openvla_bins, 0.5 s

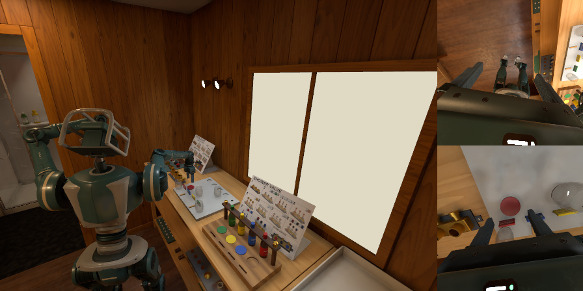R -226 268 1576, 0 94 34, 54 29 -79, 73. L -694 42 1228, 0 94 34, 99 -6 15, 110. Base. Camera 893, 0 -94 -34

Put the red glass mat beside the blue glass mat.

128 172 144 128 128 128 168 128 128 128 128 128 128 255 128 128 128
